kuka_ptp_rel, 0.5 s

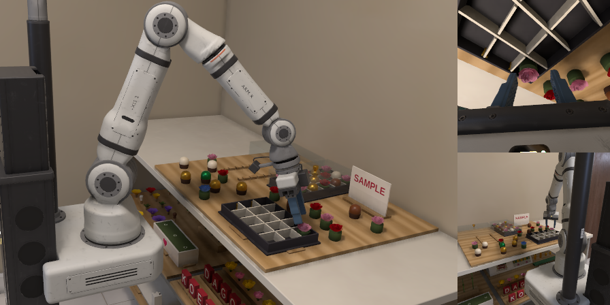R joints 26 13 124 -15 25 31, 481 -232 859, 24 -24 -94, 71 71 0, 50. Torso joints 362. Base. Camera -265 -1177 1404, 46 83 -31, 88 -47 6

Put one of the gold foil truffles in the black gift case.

PTP_REL {A1 -13.61, A2 -3.12, A3 0.82, A4 2.65, A5 9.90, A6 10.62}
